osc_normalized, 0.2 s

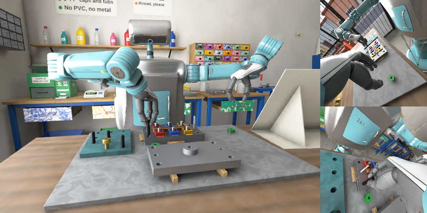R 472 -57 968, -5 4 -100, -70 71 6, 2, tips 15 38 124, 24 57 125, 7 53 125. L 429 306 1035, 0 0 -100, -8 100 0, 41, tips 15 -18 124, 23 -74 126, 7 -74 125. Base. Camera 1033 -118 1136, -96 18 -19, 18 98 0

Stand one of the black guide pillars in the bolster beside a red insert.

[-0.001, 0.002, -0.031, 0.000, 0.000, 0.000, 1.00, 0.000, 0.000, 0.000, 0.000, 0.000, 0.000, 0.000, 0.000, 0.000, 0.000, 0.000, 0.000, 0.000, 0.000, 0.000, 0.15, 0.000, 0.000, 0.000, 0.000, 0.000, 0.000, 0.000, 0.000, 0.000, 0.000, 0.000, 0.000]
